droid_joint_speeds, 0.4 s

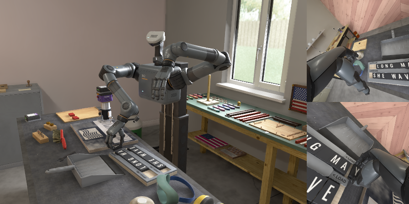R joints 99 10 -105 88 62 -67 115, 532 175 52, -6 0 -100, 99 -9 -6, 42, tips 16 18 123, 26 76 125, 6 76 125, -14 43 56. L joints 69 133 -52 115 -77 70 -145, 427 413 374, 0 0 -100, -90 -43 -1, 96, tips 17 13 122, 29 -106 123, 6 -107 125, -18 -107 121. Torso joints 719. Base. Camera 1280 1308 674, -65 -72 -27, -74 67 1

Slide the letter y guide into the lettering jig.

[-0.02, -0.02, -0.01, -0.02, -0.02, 0.00, 0.01, 0.71, 0.000, 0.000, 0.000, 0.000, 0.000, 0.000, 0.000, 0.000, 0.000, 0.000, 0.000, 0.000, 0.00, 0.00, 0.00, 0.00, 0.00, 0.00, 0.00, 0.00, 0.000, 0.000, 0.000, 0.000, 0.000, 0.000, 0.000, 0.000, 0.000, 0.000, 0.000, 0.000, 0.001, 0.000, 0.000, 0.000]
